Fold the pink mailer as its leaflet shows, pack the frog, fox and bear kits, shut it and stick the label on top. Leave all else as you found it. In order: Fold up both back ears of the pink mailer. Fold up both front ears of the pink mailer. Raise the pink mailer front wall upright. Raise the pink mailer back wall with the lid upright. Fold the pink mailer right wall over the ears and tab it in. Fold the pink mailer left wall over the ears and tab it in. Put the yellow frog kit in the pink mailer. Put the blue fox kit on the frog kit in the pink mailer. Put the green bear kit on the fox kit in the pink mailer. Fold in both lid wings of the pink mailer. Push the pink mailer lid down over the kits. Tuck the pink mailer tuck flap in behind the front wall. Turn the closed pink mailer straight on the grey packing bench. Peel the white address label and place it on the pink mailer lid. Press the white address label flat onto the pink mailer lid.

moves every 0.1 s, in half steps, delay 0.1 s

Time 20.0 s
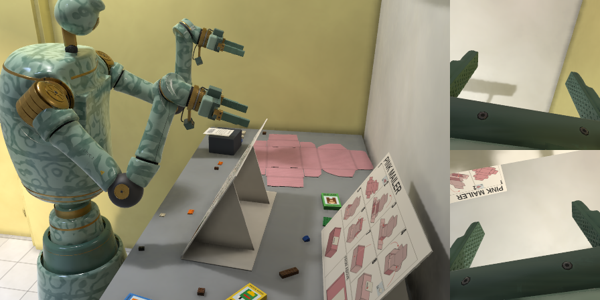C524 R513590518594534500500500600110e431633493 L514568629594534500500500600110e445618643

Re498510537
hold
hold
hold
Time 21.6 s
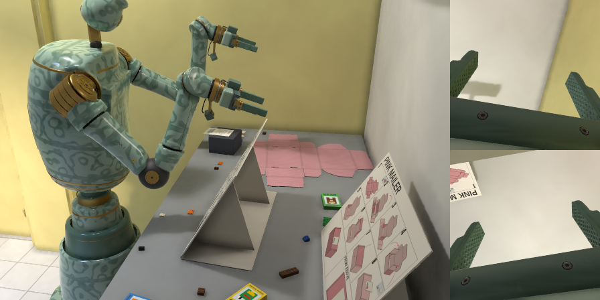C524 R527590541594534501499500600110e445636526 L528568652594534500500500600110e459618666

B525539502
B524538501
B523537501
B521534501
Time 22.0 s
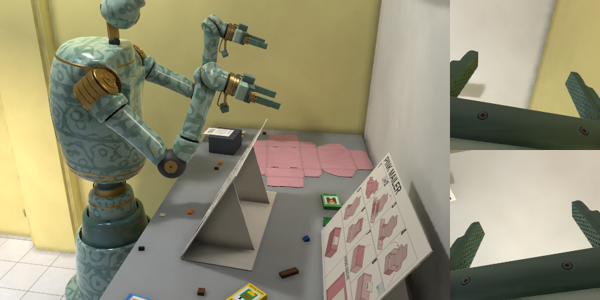C524 R538590559594534501499500600110e456636543 L538568670594534500499500600110e469618683

B520531502
B518526501
B515522501
B511518501
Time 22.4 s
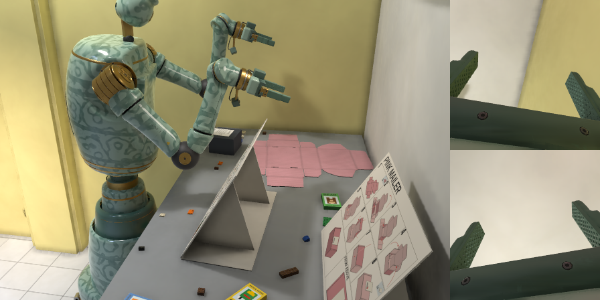C524 R547590573594534501499500600110e465636557 L546568684594534501499501600110e477618697

B508513501
B504508500
hold
hold
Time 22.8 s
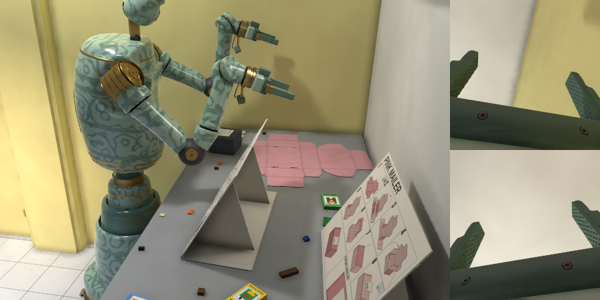C524 R551590579594534501498500600110e469636563 L550568691594534501499501600110e481618703

hold
hold
hold
hold
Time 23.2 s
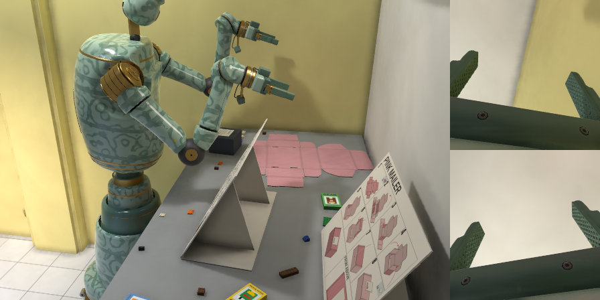C524 R551590579594534501498500600110e468636563 L549568690594534501499500600110e481618703

hold
R510532503500502510460 L517542496501500508460
R522566505501504521460 L535586492502502517460
R529582506501504527460 L542606493502502523460
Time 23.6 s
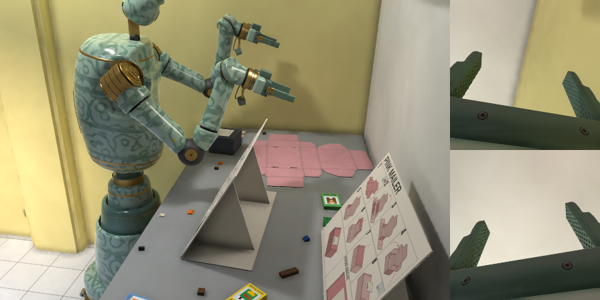C524 R552595579592538501499500600080e468637563 L552574690593538501499500600087e480619703

R526580506500506526460 L540604492502502523460
R523576506500506526460 L539600491502502523460
R523578506500504526470 L539602491502502523467
R526578506500504526500 L540604492501504521500
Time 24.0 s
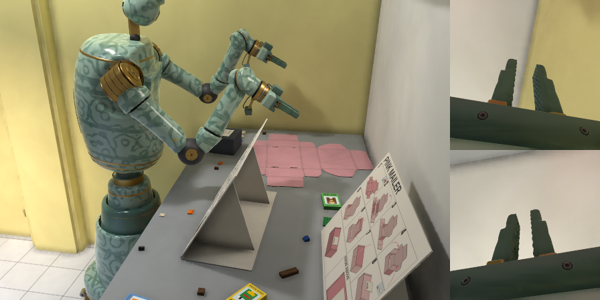C524 R558612581583555497503500600001e468638567 L561597688585553500501498600008e476626705

R526578506500504526500e509490508 L540602492502504520500
R525576508500506526500e515488507 L538602492502502520500
R523576506500506526500e515486510 L538600492502502523500
R523576506500504526500e518482512 L539600491502502523500
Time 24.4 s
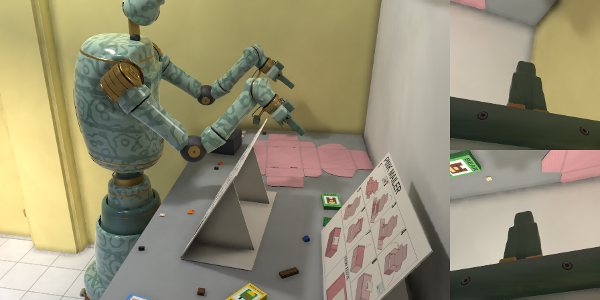C524 R564629582571570494507501600000e469636569 L569620686576565500503497600000e474628705

R523574506500504526500e520478511 L539596491502502520500
R523576506501504527500 L537600489501502521500
R522574508501504527500 L539598491501502521500
R524574509500504526500 L540600489502502520500
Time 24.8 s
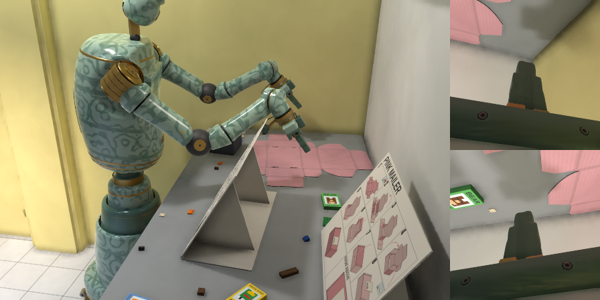C524 R570646583555583492510503599000e474631571 L577642684564577500505496600000e476625703

R522568508499504523500 L537592489502504520500
R513542503500502513500 L521554494
L505514497500500503500
hold
